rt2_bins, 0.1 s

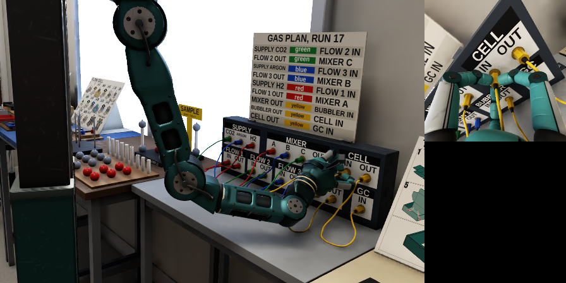R 631 26 135, 93 36 -9, 1 -26 -96, 11, tips 0 -13 136, 12 7 136, -12 7 136. Base. Camera -50 -882 456, 31 93 -22, 95 -31 3

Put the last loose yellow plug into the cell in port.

0 129 129 128 128 128 128 255 128 128 128 128 128 128 128 128 128 128 128 128
